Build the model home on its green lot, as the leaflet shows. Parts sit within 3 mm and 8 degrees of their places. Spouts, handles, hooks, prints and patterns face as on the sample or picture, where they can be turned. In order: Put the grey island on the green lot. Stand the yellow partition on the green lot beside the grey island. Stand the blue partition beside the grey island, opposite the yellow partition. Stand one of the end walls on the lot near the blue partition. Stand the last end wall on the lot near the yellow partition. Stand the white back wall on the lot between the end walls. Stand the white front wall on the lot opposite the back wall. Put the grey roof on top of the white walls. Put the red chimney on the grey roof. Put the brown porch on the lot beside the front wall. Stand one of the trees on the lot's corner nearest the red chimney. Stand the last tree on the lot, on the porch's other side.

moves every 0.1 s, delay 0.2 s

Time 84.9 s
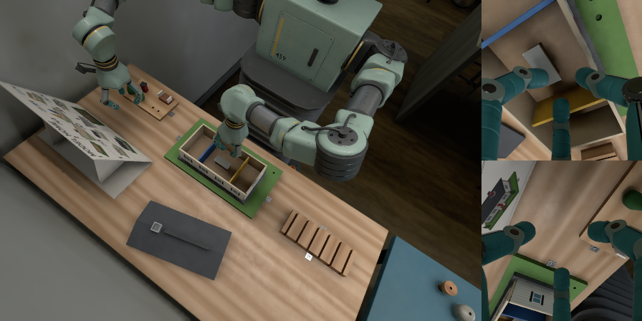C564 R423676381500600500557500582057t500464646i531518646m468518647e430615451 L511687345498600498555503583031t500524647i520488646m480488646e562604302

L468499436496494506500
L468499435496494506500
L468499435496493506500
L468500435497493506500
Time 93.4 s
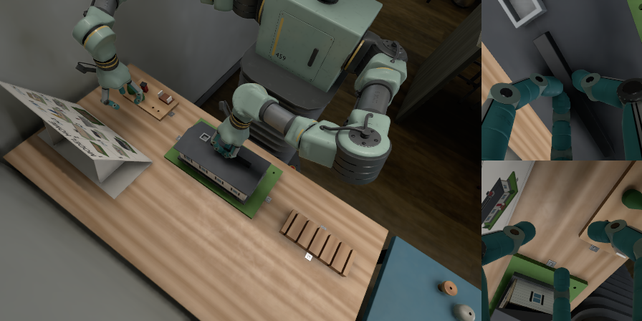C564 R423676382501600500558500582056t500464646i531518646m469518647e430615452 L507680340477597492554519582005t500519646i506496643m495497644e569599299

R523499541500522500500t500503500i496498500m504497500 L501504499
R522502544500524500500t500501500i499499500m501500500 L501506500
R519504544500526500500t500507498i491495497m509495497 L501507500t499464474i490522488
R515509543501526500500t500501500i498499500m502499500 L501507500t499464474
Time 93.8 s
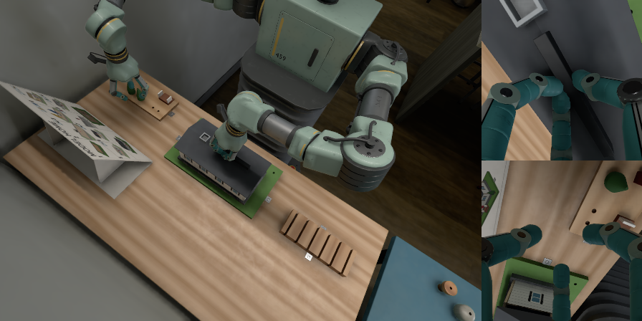C564 R428676391500600500570501571044t500471646i526515646m474515647e432616462 L506680339482598504557507582005t500519646i506496643m495497644e572603297

R510513541501526500500t500506498i493496497m508496497 L502506500t499464474
R505519539501526500500t500498501i502501501m498501501 L502504500t499464473
R500523536500526500500i502501501 L502502500t499464473
R495528535500526500500m496502502 L502501501t499464473i491522488m520525477
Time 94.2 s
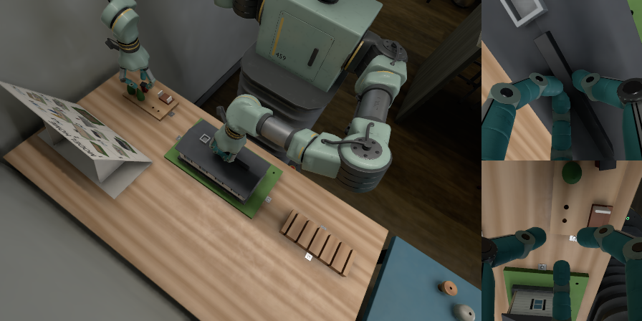C564 R433678404500600500587500550034t500475646i521513645m479512646e436616474 L506683339482598504557507582005t500519646i506496643m495497644e572604297

R491530533500526500500 Lt499464473
R486530530500526500500 L501500501t499464473
R483528527500525500500 Lt499464473
R482524522500521500500 Lt499464473
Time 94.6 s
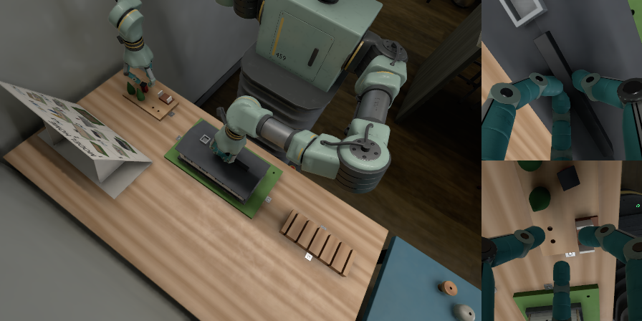C564 R432686415500600500597500524037t500473646i523513646m477513646e441616484 L506684339482598504557507582005t500519646i506496643m495496644e572605297

R483519517500517501500 Lt499464473
R488513511500512501500 Lt499464473
R492508507 Lt499464473
R497504503 Lt499464473
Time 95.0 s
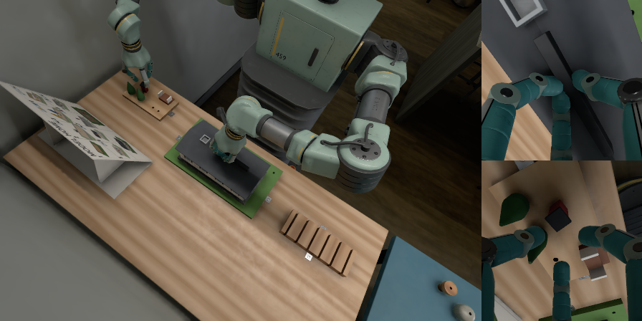C564 R426695422500600500600500500038t500473646i523513646m477513647e443616488 L506684339482598504557507582005t500519646i506496643m495497644e571605297

Lt499464473
Lt499464473
R501499500500500500500 Lt499464473
Lt499464473
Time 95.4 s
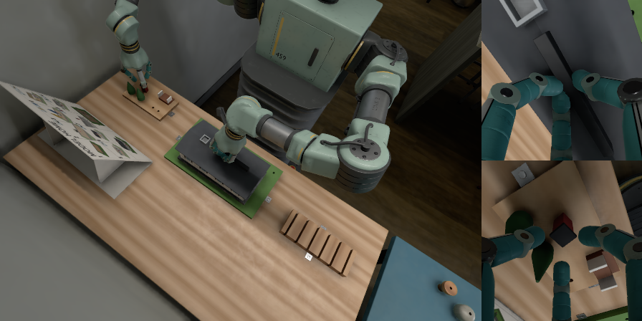C564 R424697424499600500600501494038t500473646i523513646m477513647e443616488 L506684339482598504557507582005t500519646i506496643m495497644e571605297

Lt499464473
Lt499471482i490515491m518518483
R502502501500502500500 Lt500489495i497505498m506507496
R503506501500503499500 L501499500t500501500i501500500m499500500
R503513501 L501498500t500502500i502499500m498499500
R503518500t500503500i497498500m504498500 Lt500503500i503499500m497499500
R502518500500501500500t500504500 Lt500503500i504499500m497499500
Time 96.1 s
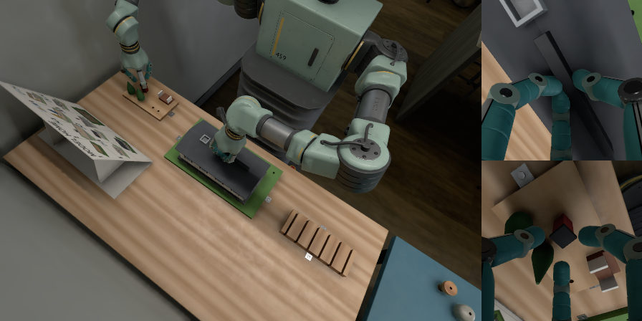C564 R424698424500600500600500493038t500473646i523513646m477513647e443616488 L506684339482598504557507582007t500520646i507495644m494496645e571605297

R502515500t500504500i496498500m505497500 L502497501t500508500i513493502m486493501
R501509501t500504500i496498500m505497500 L502494501t500508500i513493502m486493501
R501505501t500504500i496498500m505497500 L502489500t500503500m488494501
Rt500504500i496498500m505497500 L504480498t500498500i505497501m494497501
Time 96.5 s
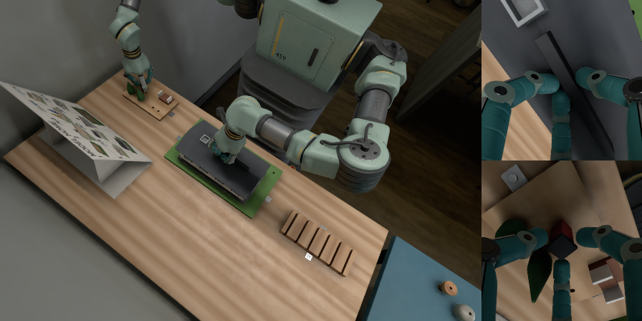C564 R425704423501600500600499491031t500477646i520512646m480511647e442617486 L506684339482598504557507582018t500525646i512493644m490493645e571605297

R501500500t500504500i496498500m505497499 L508473495500499500500t500496500
R502500500t500504500i496498500m505497499 L516471488500497499500
R502500500t500499500i499499500m501500500 L525474481501494498500
Rt500511495i486491492m515491492 L536482472501492497500
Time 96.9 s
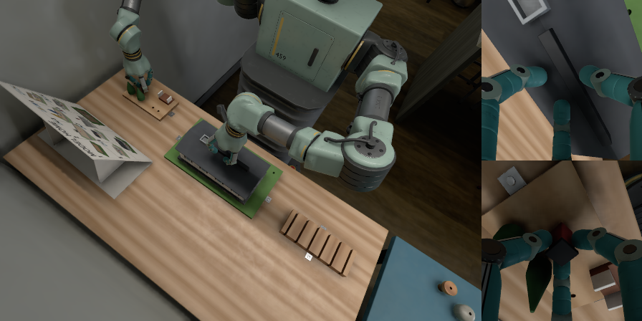C564 R424705424500600500600500491021t500481646i516510646m485508647e442617486 L507679339482598504557507582035t500527646i522487646m478488646e573602297

R502498500t500523487i472484479m529483478 L546490464501489497500
R501494500t500531479i463479467m537479465 L553495458501488496500
R502489500i464481469m536479466 L557498455501487496500
R504481498 L558499455501487496500
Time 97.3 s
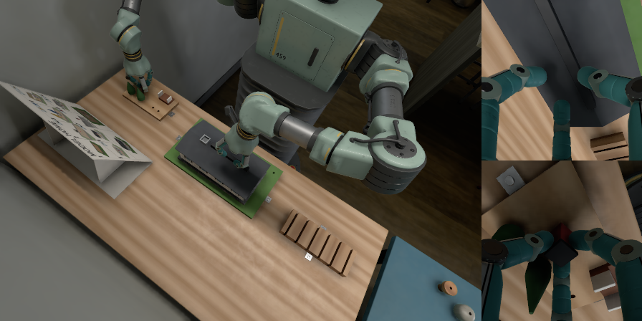C564 R425706424500600500600500491016t500483646i514507646m487507646e442618486 L516673332484599504551505586035t500526646i522487646m478487646e583597294

R509472496t500528481 L559499455501487496500
R518461490500501500500t500528482 L558499455500487496500
R528451484500502500500 L558499454500487496500
R538447476500504500500 L558499454500487496500
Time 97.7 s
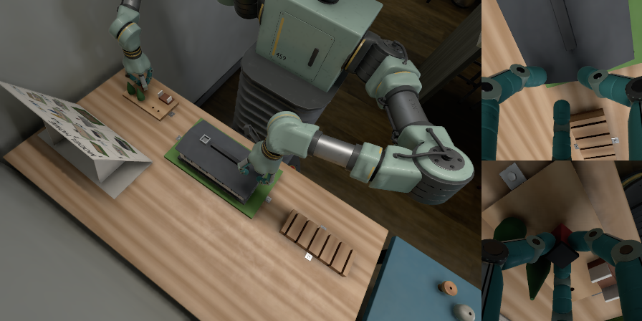C564 R425702423500600500600500491015t500485645i514507645m488508646e442617487 L533673318487599503539502592035t500526646i522487646m478487646e603597290

R545446470500504500500 L558499454500487496500
R550450465500505500500 L558499454500487496500
R553455461500505500500 L558499454500487496500
R555463457500505500500 L558499454500487496500
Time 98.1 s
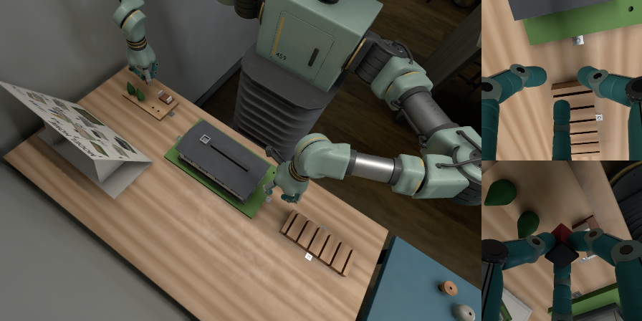C564 R435687417500600500599500488015t500485645i514507645m488508646e442615486 L550673304491600502526500597035t500526646i522487646m478487646e623597290

R556470454500505500500e474500436 L558499454500486496500
R557480450500505499500i465482470m536478466e474499425 L558499454500486496500
R556488447500505499500e478499415 L557499455499487496500
R555494444500506499500e483505408 L552500459499488496500
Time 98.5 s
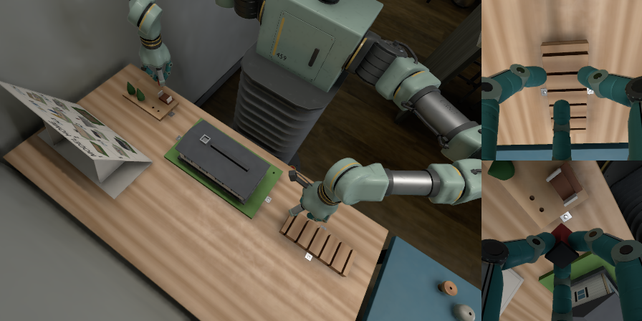C564 R451675404500600500599500483015t500485645i514507645m488508646e436617473 L568673290495600501512499599035t500526646i522487646m478487646e640598294

R553497443500506500500 L545499465499490497500
R551497441500506500500 L534498474499492497500
R548499439500506500500 L524499483
R546499437499506499500t500527482i464483470m536477466 L514499491
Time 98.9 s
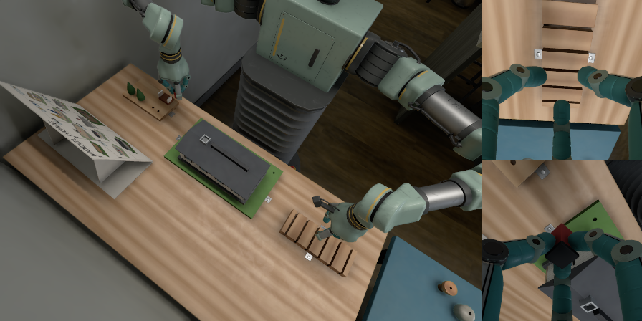C564 R468672388500600500597500477015t500485645i514508645m488508646e430617447 L584673277498600501499499600035t500526646i522487646m478487646e651599298

R543499437499506499500
R538500441499505499500 L502498499500499500500
R532500448500504500500
R524501460500503500500
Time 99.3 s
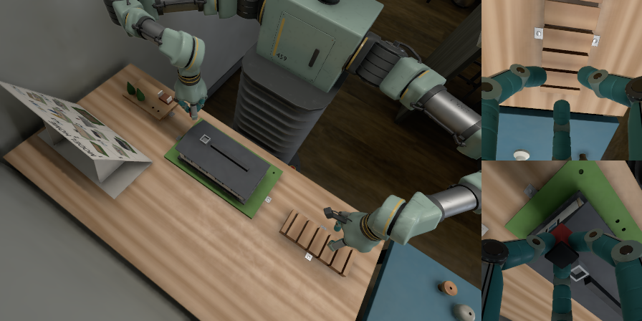C564 R482672368500600500596500471015t500485645i514508645m487507646e432620418 L590673272500600500495500600035t500526646i522487646m478487646e654600300

R516502472
R509502485
R504501494499501500500
hold
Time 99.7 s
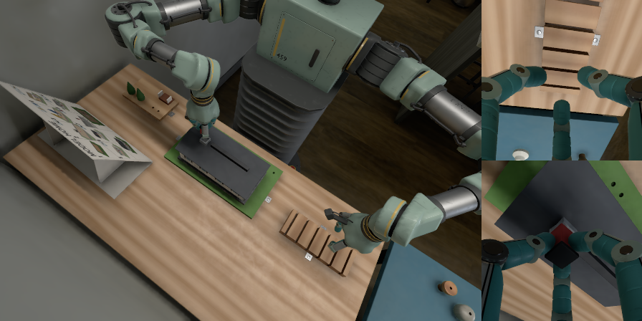C564 R491672354500600501595500467015t500485645i514508645m487507646e439621400 L590673271500600501494499600035t500526646i522487646m478487646e654600300

hold
hold
hold
hold
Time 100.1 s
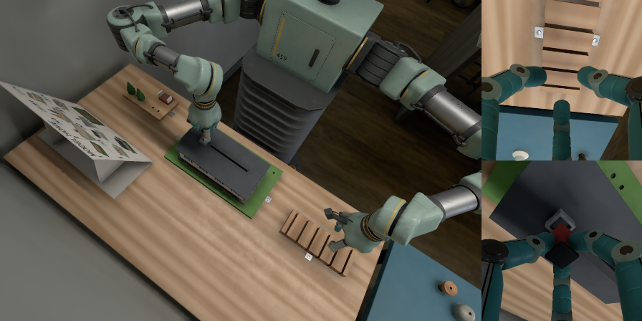C564 R492673352500600500594500466015t500485645i514508645m487507646e440621399 L590673272500600500494500600035t500526646i522487646m478487646e654600300

hold
R498499503 L498498503
hold
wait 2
Ri464484470m536477465
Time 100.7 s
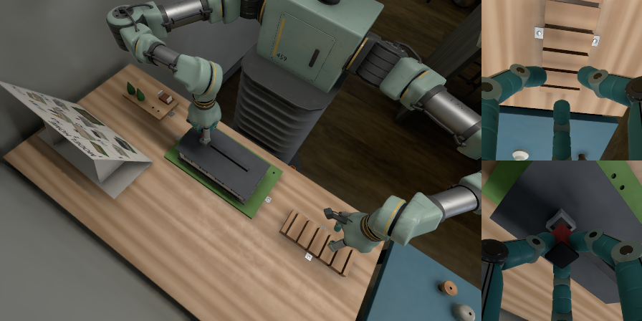C564 R491673352500600500594500467015t500485645i514508645m487507646e439621399 L590673272500600500494500600035t500526646i522487646m478487646e654600300

hold
hold
R500503502497500499500
R500507502494500499500
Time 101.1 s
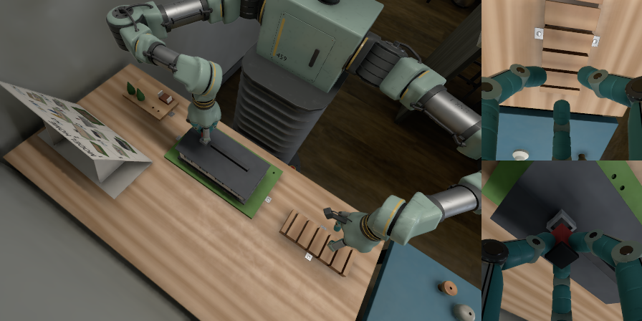C564 R491673352500600500594500467015t500485645i513508645m487507646e439621399 L590673272500600500494500600035t500526646i522487646m478487646e654600300

R499509502
R499508502
R499507502
R500506501
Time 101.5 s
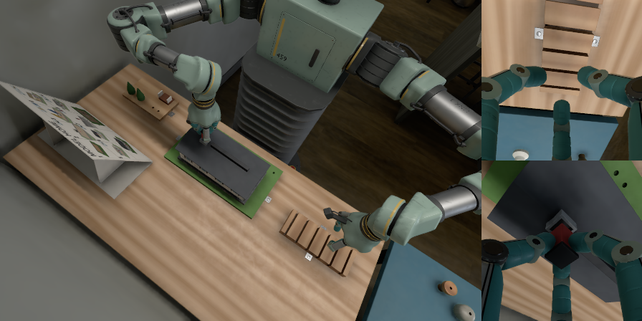C564 R491675352501600495594497467015t500485645i513508645m487507646e439623401 L590673272500600500494500600035t500526646i522487646m478487646e654600300

R500506501
R500506501
R500507501
R499508501
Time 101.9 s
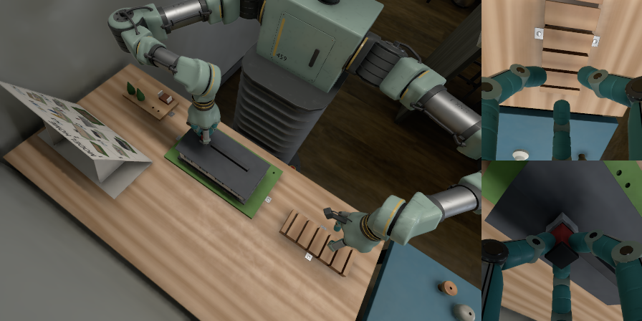C564 R491677352501600495594497467015t500485645i513508645m487507646e438625402 L590673272500600500494500600035t500526646i522487646m478487646e654600300

R499508501
R499507501t500527483i465484472m537478465
R500505501
hold
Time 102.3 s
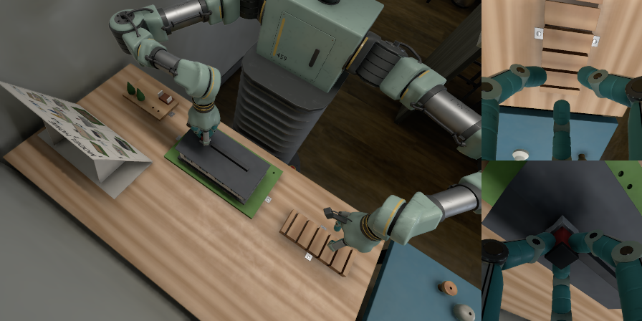C564 R491679352501600495594497467015t500485645i513509645m487507646e438627402 L590673272500600500494500600035t500526646i522487646m478487646e654600300

hold
R499503501t500521488i472487480m530482475
R499502501t500507497i489495495m512493494
R499501501t500499500i501500500m500500501
Rt500498500i502501500m499501500
R500500501t500497500i502501500m498501500
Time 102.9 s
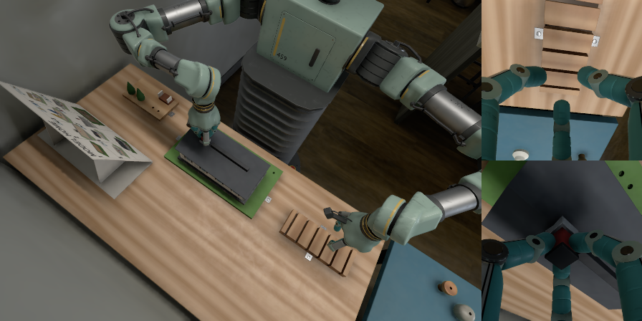C564 R491679352501600495594497467016t500484645i513509645m486508646e438627402 L590673272500600500494500600035t500526646i522487646m478487646e653600300

Rt500496500i503502500m497501499
R500497502t500490501i508504501m490506500
R500496502t500492501i509505501m491505500
R500493502i506503501m494504500
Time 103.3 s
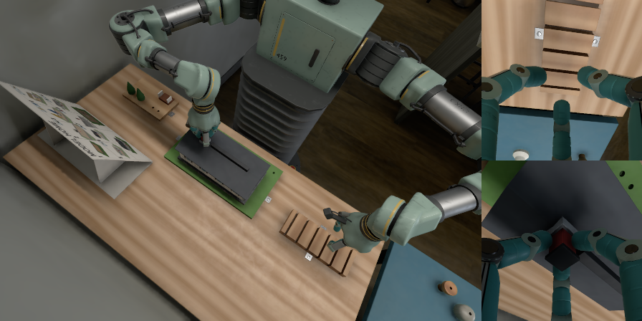C564 R491680352501600495594497467023t500480645i517510645m483509646e439627402 L590673272500600501494499600035t500526646i522487646m478487646e653600300

R500489501t500498501
R499481501
R497476503t500495500i504502500m496503500
R491476507499499500500t500487500i512506500m489507500
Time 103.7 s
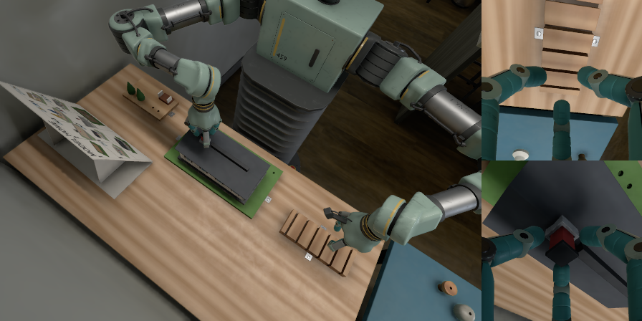C564 R491678352501600495594497467039t500473646i524514646m476514646e438626402 L590673272500600500494500600035t500526646i522487646m478487646e654600300

R483480512498498501500t500485500i513507500m487508500
R471487520498497502500
R459494526497495503500
R449500532497494504500
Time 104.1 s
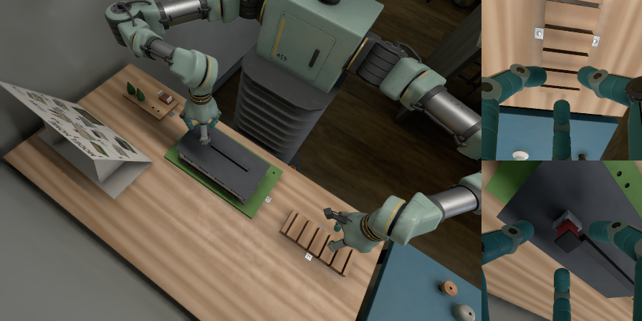C564 R488671354501600494595497468063t500460647i534520646m466520647e437622404 L590673272500600501494499600035t500526646i522487646m478487646e654600300

R443506536496493505500i501501500
R440511538496493505500
R440517539496493505500
R441523538496493505500
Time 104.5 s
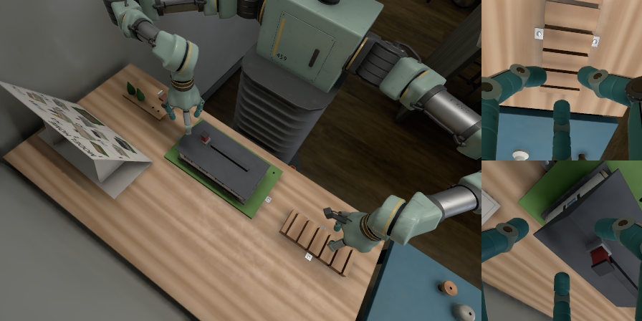C564 R473671362497599490596500474070t500457647i537521646m463522646e432620420 L590673272500600500494500600035t500526646i522487646m478487646e654600300

R442528537497493506500
R443532536497493506500
R445535535497493506500
R446535534497493505500
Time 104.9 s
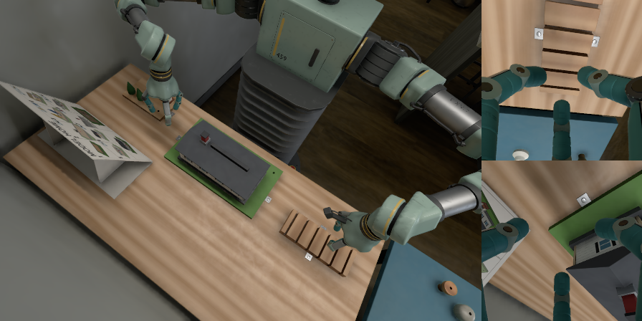C564 R455679373493599486598504481070t500457647i537522646m463522646e430621443 L590673272500600500494500600035t500526646i522487646m478487646e654600300

R448533533497493505500
R454529529497494505500
R463524525498496504500
R475517517498497503500
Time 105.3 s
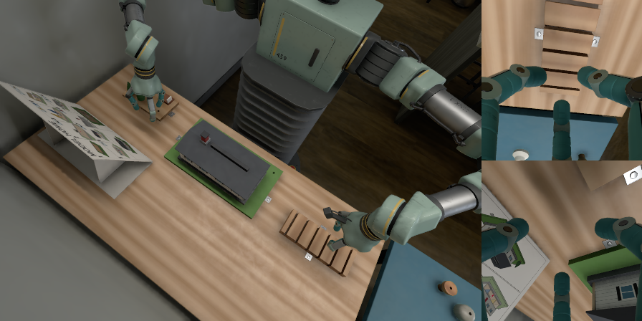C564 R438689383490598482599508488070t500457647i537522646m463522646e432623461 L590673272500600500494500600035t500526646i522487646m478487646e653600300

R485511510
hold
hold
R500500501
